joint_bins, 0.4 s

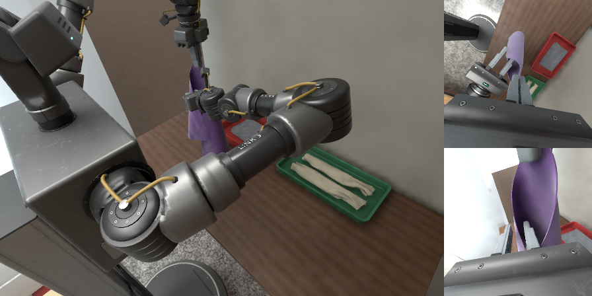R joints 100 17 -108 120 -2 -24 -80, 454 146 1322, 23 93 -30, 97 -24 -1, 24. L joints 144 12 -118 97 -71 48 94, 489 129 1431, 5 2 -100, 96 26 5, 2. Torso joints 935. Base. Camera 54 -508 1755, 45 58 -68, 73 -67 -9

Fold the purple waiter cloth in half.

112 132 121 116 143 155 100 57 127 129 128 129 128 127 129 0 130 128 128 128
